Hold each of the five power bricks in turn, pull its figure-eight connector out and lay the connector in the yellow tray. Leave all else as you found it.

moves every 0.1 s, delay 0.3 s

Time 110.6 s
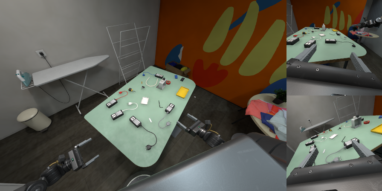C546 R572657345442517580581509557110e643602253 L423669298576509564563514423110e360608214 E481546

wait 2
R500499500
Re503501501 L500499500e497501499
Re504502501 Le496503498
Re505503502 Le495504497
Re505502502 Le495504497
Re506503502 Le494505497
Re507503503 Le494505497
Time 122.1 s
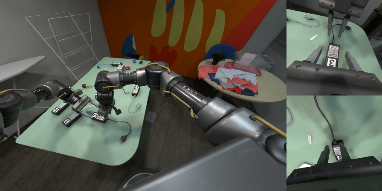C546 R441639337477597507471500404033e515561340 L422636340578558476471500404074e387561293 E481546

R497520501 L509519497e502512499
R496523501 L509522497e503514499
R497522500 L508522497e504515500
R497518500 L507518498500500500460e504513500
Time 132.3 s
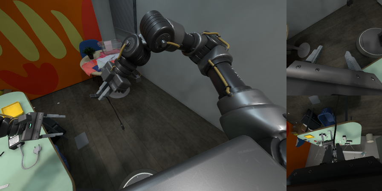C546 R458569314433569474556525421013e564538352 L398616308554573543513543411074e343548226 E481546

B549497425
B548497428
R502500500 B546497432
B542497437
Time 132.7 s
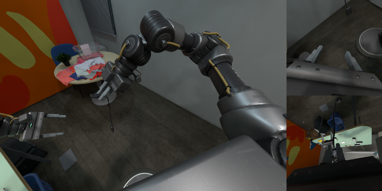C546 R458569314433569473556524421013e565538351 L398616308554573542513542410074e343548227 E481546

B535498448
R501499498 B526499463
R500498495 B517499476
R499498495501500500500 L499498495 B507499489
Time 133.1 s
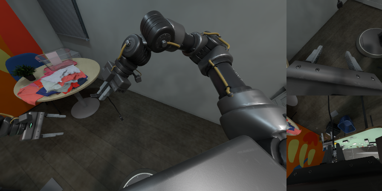C546 R458570314433569473556524421013e562538349 L398616308554573542513542410074e344548219 E481546

R499498496 B502500501
B503500509
L500500499 B506500515
B509500520
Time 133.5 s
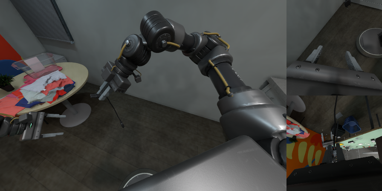C546 R458569314433569473556524421013e561538350 L398616308553573542513542410074e343548219 E481546

B512500525
R499500500 L499500500500499500500 B515500531
B517500536
B519500541
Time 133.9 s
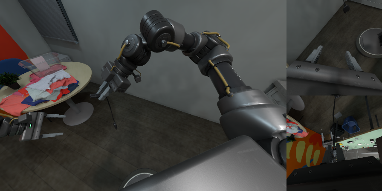C546 R457569314433569474556525421013e559537351 L398616308553573542513542410074e343548219 E481546

L499500499 B522501546
R499501501 B524501551
B526501555
B528501558
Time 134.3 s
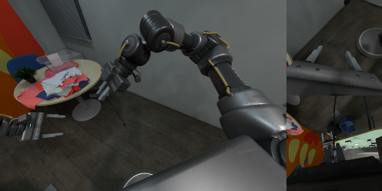C546 R457569314433569474556525421013e558537353 L397616308553573543514542410074e343548218 E481546

B530501563
R500499499500499500500 B533502567
B534502572
B535502574
